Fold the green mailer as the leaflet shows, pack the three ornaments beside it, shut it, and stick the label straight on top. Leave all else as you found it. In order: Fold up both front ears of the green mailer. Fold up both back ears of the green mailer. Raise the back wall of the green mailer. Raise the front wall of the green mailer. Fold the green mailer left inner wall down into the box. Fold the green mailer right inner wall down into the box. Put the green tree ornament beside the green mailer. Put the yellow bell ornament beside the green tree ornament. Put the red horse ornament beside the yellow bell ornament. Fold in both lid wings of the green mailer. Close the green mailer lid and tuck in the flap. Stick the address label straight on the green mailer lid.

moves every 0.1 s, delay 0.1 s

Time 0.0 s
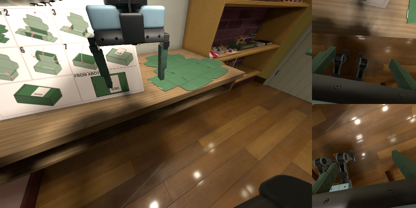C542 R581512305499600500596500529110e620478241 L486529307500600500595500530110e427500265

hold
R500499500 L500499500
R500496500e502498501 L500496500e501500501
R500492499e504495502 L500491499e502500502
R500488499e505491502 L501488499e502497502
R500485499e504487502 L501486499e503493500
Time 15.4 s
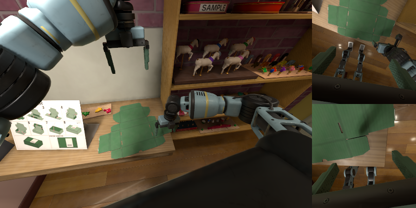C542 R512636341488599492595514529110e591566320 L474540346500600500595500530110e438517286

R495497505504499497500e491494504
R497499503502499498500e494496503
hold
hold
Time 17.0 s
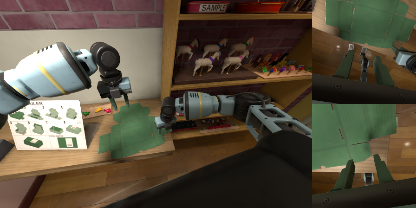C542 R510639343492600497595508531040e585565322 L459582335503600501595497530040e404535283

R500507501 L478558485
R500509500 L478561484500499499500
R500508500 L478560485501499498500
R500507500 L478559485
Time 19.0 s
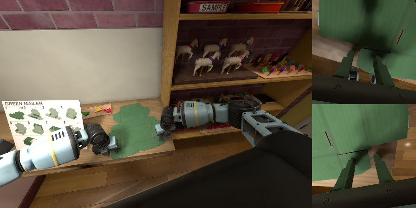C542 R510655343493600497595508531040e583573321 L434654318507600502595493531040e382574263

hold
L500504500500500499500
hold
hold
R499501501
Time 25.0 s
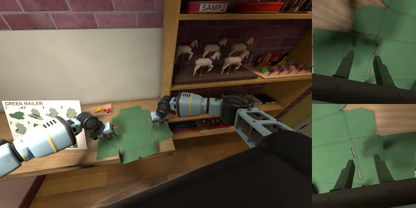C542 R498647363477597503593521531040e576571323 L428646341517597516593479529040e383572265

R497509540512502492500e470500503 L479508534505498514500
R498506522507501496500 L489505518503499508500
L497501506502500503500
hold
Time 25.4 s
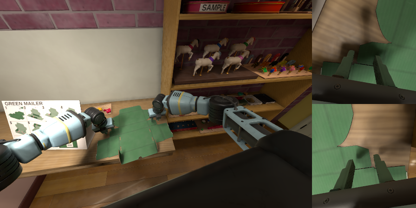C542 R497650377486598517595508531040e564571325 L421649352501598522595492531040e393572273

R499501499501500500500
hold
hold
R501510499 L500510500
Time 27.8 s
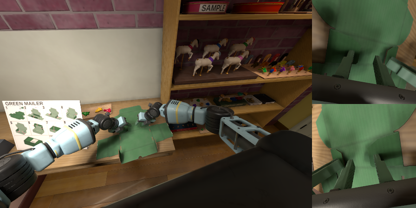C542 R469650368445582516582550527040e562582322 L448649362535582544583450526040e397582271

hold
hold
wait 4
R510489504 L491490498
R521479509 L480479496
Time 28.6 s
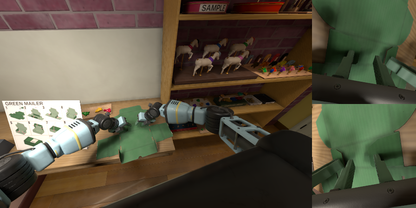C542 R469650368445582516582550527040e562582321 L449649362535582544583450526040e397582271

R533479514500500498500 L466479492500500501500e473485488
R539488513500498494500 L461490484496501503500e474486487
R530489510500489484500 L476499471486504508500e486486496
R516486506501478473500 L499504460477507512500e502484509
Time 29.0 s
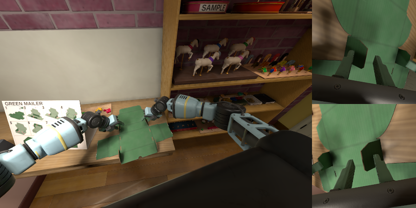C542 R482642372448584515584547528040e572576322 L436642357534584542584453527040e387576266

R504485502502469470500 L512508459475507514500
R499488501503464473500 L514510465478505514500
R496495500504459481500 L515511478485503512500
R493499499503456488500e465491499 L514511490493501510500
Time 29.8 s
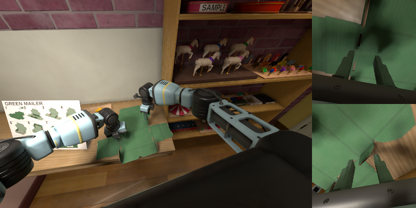C542 R483636373495600499522502598040e543564326 L444649338505600502595494531040e399572277

R498501500501484498500 L505504499
hold
hold
hold
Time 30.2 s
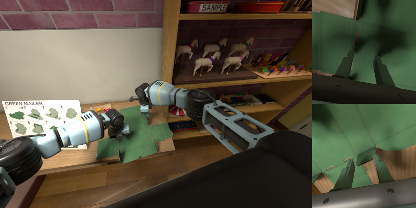C542 R482636374500600500495500600040e539564325 L446651337500600500595500531040e403572278

R500501500500500500540 L500500500500500500540
R500501500500500500540 L500500500500500500540
R500500500500500500540 L500500500500500500540
R500500500500500500531 L500500500500500500538
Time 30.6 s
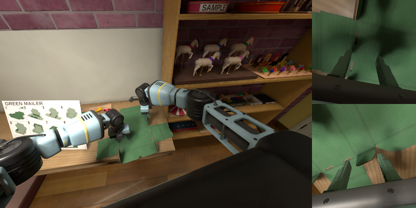C542 R482636374500600500495500600062e539564325 L446651337500600500595500531057e403572279

hold
hold
R500501500
R500506500 L500502500
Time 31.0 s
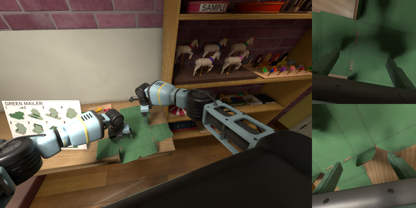C542 R482636374500600500495500600093e539564325 L446651337500600500595500531095e403572279

R499512499 L501505500
R499519498 L501508499
R500523498 L501509499
R501523496 L500511499
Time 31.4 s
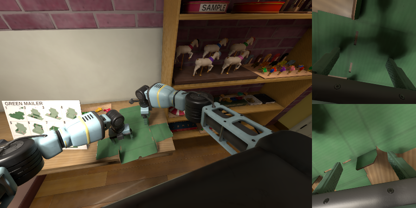C542 R482641373500600500495500600093e537567324 L446653337500600500595500531095e403573278

R502517494 L500513500
R503507490e510500503 L500514500
R504498488 L500517500
R504490489 L500518499
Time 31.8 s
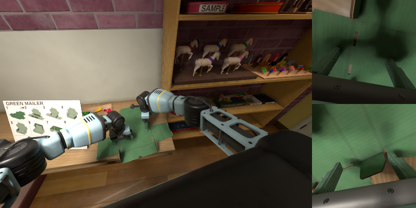C541 R482648371500600500495500600093e538570324 L446655338500600500595500531095e404575279

R505489488
R505490486
R506492484
R506494482
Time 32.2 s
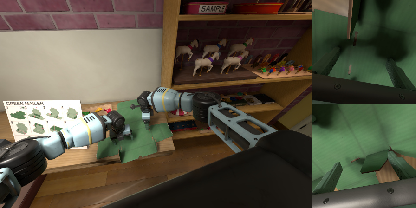C542 R484643366499600502495498600095e547567327 L446655338500600500595500531095e404575279

R507497481
R507501480
R507504480 L500518500
R507508481e510501501
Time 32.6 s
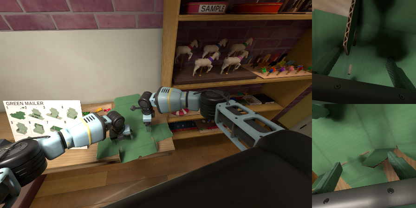C541 R486640359499600503495497600094e554565328 L446655339500600500595500531095e404575280

R507511483e508502501
R505511490
R503510497
hold
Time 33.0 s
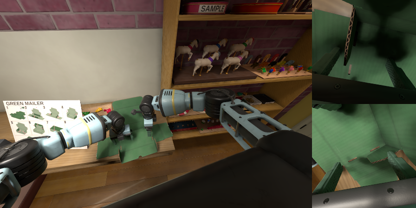C541 R488640353499600504495496600093e558564329 L446654339500600501595500531095e404575280

hold
L500507500500500500460e500498500
L499496499501500501460
R502509501 L497490494509500504460
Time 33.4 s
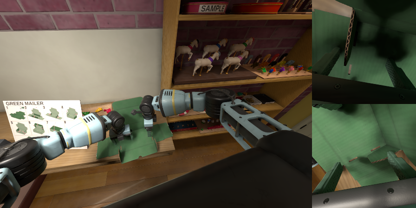C541 R488640352499600503495497600093e558564328 L446654338500600500595500531086e404574280

L494485488518500506469
L494486483523500507500
L496490479526500509500e474492485
L499493476528500510500e482500487
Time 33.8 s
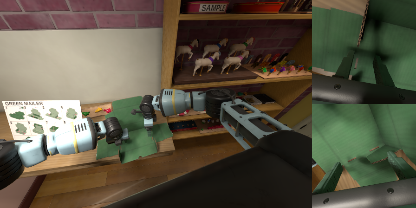C542 R488640352499600503495497600093e559564328 L444649333492597523595501531040e393570274

L504497473529500510500e492514488
L508500471529500509500e502525490
L510501473526499508500e510529493
L509501478522499507500e514528496
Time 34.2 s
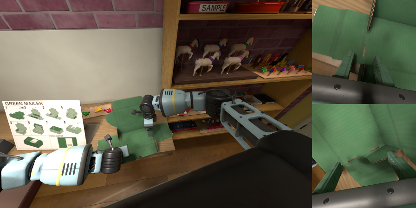C542 R488640352499600503495497600093e559564328 L445647320479576561595501531040e389575269

L506501487514500505500e511517498
hold
hold
hold
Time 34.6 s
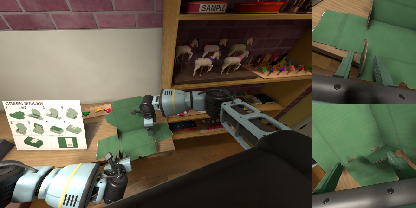C542 R488640352499600503495497600093e558564328 L448647314474560576595501532040e392582268

hold
hold
hold
L500502502
hold
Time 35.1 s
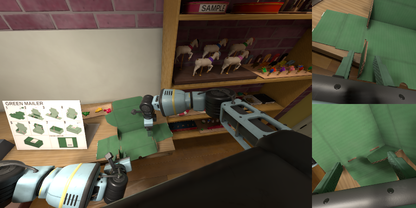C542 R488640352499600503495497600093e558564328 L448647314474560576595501532040e393582268

L500501501
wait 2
L499501501500500500460
L498500501
hold
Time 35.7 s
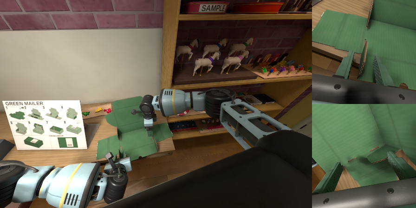C542 R488640352499600503495497600093e558564328 L447647314474560576595501532036e392582268

L500501501
hold
L501501502498500499500
L500500504491500497500
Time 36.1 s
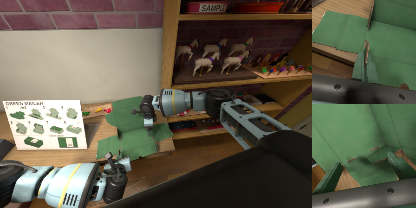C542 R488640353499600503495497600093e559564328 L447647315473560576595502532002e392582268

L498499507483500494500
L497499511475500492500
L496499513470499490500e489484500
L495500514467498489500e493496497
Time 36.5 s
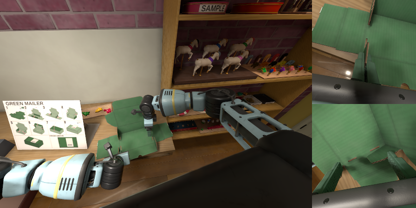C542 R488640353499600503495497600093e558564328 L446646317479578559595503531002e388576269

L495502515467498488500e501498502
L495504515467498489500
R501509500496500499500 L495506515468498489500
R501509500494500499500 L496507513471498490500
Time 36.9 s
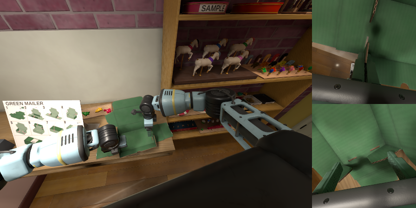C542 R488640352499600503495497600093e559564328 L445645322494599514596502529002e388572270

R501508499493500498500 L497509512475498492500
R502508499492498498500 L497509511478499494500
R503508500491495498500 L498508510482499495500
R505508500492490499500 L498507508487499496500
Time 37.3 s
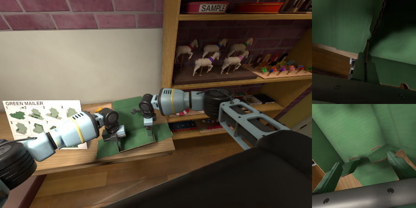C542 R488640353501600499495501600093e557564328 L444647326508596472596500530002e401574278

R507509500494485499500 L499506506
R507511500497483500500 L500504504500499500500
R505516499502488502500 L500504504
R503519498504494502500
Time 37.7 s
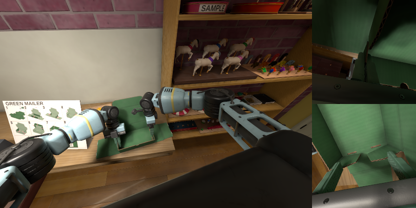C542 R490639353502600496476505597093e558564328 L443647327512591460595500530002e408576281

R502518498501497501500
hold
R504518498
hold
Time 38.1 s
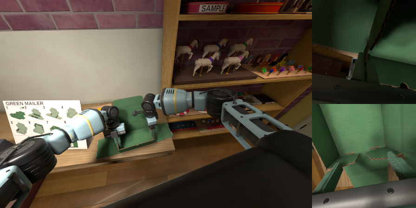C542 R490640353499600500471500596093e560564328 L443648327513590459595500530002e409576281

L500504504502499501528
hold
hold
hold
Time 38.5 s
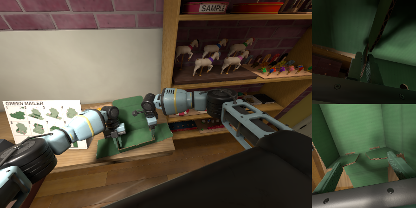C542 R490640353499600500471500596093e560564328 L443648327513591460595500531019e409576281

hold
hold
L500497502503500501500
L499487504509500501500
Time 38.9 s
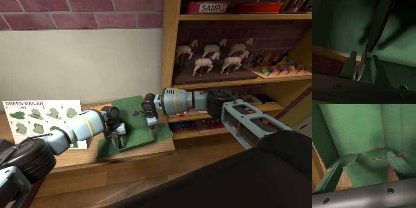C542 R490640353499600500471499596093e560564328 L443648327513591461595500531030e409576280

L495477505516500501500
L486471505522499501500e451480479
L477471504524499501500e449479473
L461485501518501502500e456486470
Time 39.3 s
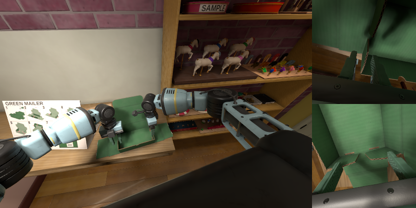C542 R490640353499600500471499596093e560564328 L440639328511598483595495531030e394570275

L447503497510503503500e466495470
L441517494504508504500e475501473
L444524492501512505500e482503478
L453525492499512505500e489504485
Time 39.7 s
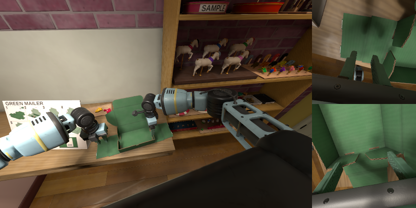C542 R490640353499600501471499596093e560564328 L419638327506600502597494524030e378567262

L465521494499511504500e494504491
L481512498499507503500
L493505499
hold
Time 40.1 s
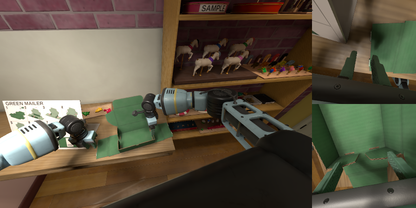C542 R490640353499600501471499596093e560564328 L404647324500600500600500509030e375569258

hold
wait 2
L501500502
hold
hold
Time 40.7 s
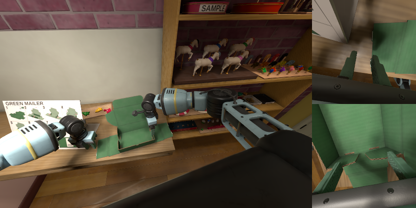C542 R490640353499600501471499596093e560564328 L404647324500600500600500509030e375569258

hold
R505519497499500499471 L500505501500500500470
R505520497 L500510501
L500513501
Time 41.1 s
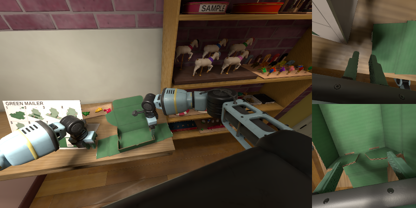C542 R490640353499600500471499596084e560564328 L404648325500600500600500509015e375569258

L500512502
L501507501
hold
hold
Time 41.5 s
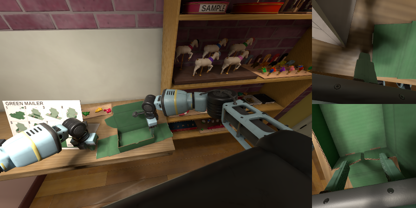C542 R490641353499600501471499596063e561565328 L404652324500600500600500509000e376571258

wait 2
L500509502
L501516503
L506513503
L509504504
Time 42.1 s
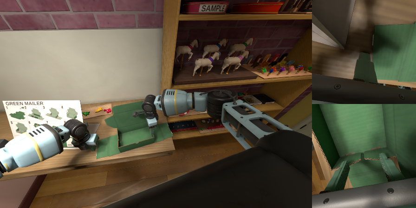C542 R490641353498600501471499596063e561565328 L404655325500600500600500509000e377573259

L509503504
L506502503502500499500
L505497503512500499500
L506491503522499497500
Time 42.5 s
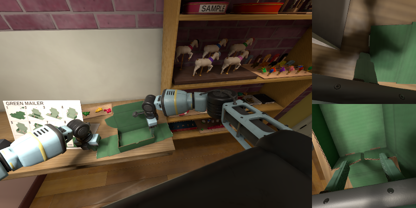C542 R490641353499600501471499596063e561565328 L406655325499600501600501509000e378573259

L509487504525497493500
L512486504523495488500e479499465
R503514499499500499500 L516484505517491481500e484499471
L519483505509488476500
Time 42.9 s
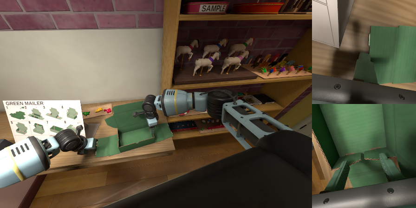C542 R491641353499600501471499596063e561565328 L407651326506594533598489514000e369573245

L524482506505490474500
L525483506504493475500
L516490504503496484500
hold
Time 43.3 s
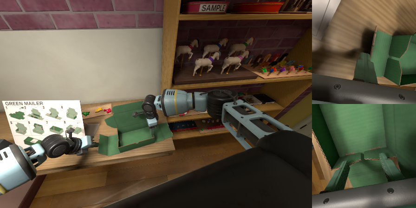C542 R490641353499600501471499596063e561565328 L415643327531584545585455525000e365573237

hold
hold
L505491507499500502540
L510483513499500504540
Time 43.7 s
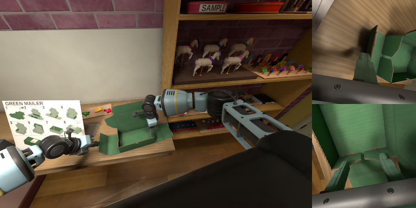C542 R491641353499600501471499596063e561565328 L416642328534581547583450526000e365573236

L519480516501499503540
L526484515502499501527
L530490514504498499500e509503517
L532495515505497499500
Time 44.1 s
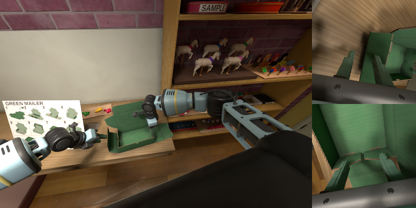C542 R491641353499600501471499596063e561565328 L423634332531582548584453526043e367573242

L532502515507496500500
L530508514508496502500
L525516512507495509500
L519520511506495517500
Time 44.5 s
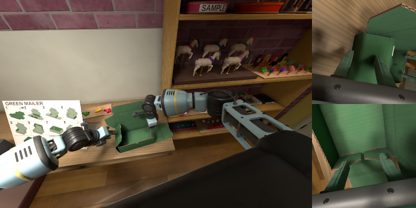C542 R490641353499600501471499596063e561565328 L437634338529577557583450525043e373578248

L511521511503496526500
L505520512500497531500e534508534
L499520514499498528500e533504531
L497522515499499523500e530505524
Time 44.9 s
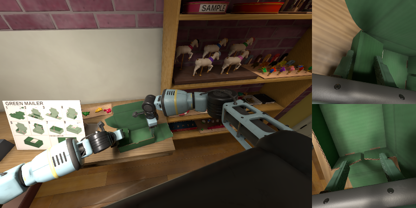C542 R491641353499600501471499596063e561565328 L442641342498578562594479529043e385585259

L493520513498500523500e529504521
L491514510496500524500e527500520
L492507507496500516500
hold
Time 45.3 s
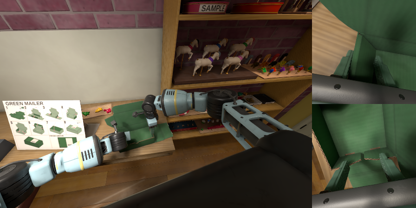C542 R490641353499600501471499596063e560565328 L440648346470574560594514530043e398586269

hold
hold
hold
L499502502500500500494
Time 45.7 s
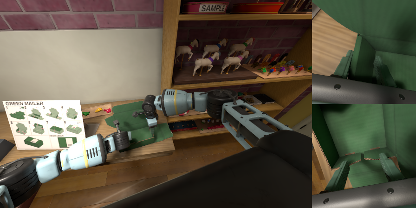C542 R491641353499600501471499596063e560565328 L439649347467574559594519529043e399586270

hold
L501502503500500500494
hold
L502503503499500500494
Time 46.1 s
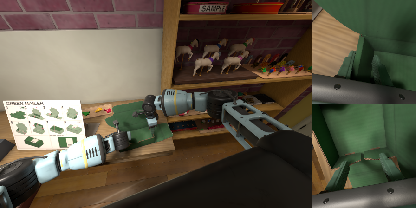C542 R491641353499600501471499596063e561565328 L439649347467574559594519530035e399586270

hold
L502503503499500500500
L502502503501500499500
L501501503502500498494
